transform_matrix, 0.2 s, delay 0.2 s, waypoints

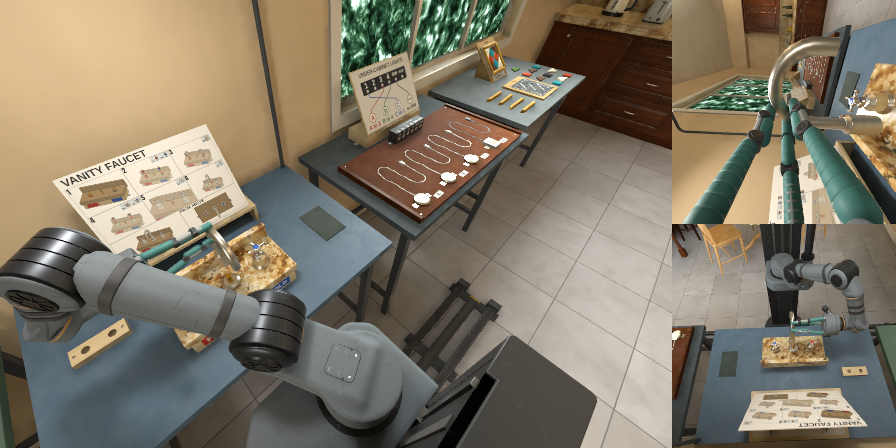R 505 40 315, 1 -100 1, -71 -1 -70, 24. Base. Camera -3 116 808, 49 -46 -74, -69 -73 0
matrix: -0.702 -0.712 0.010 0.505 -0.002 -0.013 -1.000 0.040 0.712 -0.702 0.008 0.315; gripper: 0.024
base: 0.000 0.000 0.000

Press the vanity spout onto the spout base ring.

matrix: -0.702 -0.712 0.012 0.501 -0.002 -0.015 -1.000 0.055 0.712 -0.702 0.009 0.282; gripper: 0.010
